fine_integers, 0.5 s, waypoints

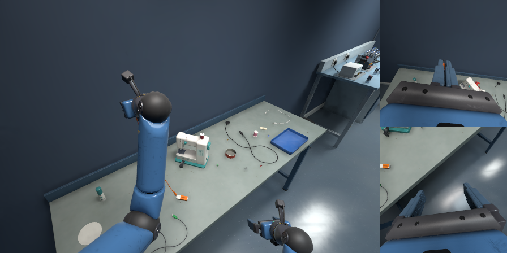R 488 -277 149, 62 7 -78, 11 -99 0, 94. L 660 218 579, 74 55 -40, 60 -80 0, 7. Base. Camera 117 3 896, 80 2 -60, 3 -100 0
48839,-27709,14851,-29219,-1573,-10331,9400,66030,21824,57921,-22567,-7461,-14755,658,0,0,0

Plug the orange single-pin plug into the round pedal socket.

48853,-27711,14828,-29217,-1572,-10335,9400,66027,21813,57927,-22566,-7461,-14756,0,733,-2252,144
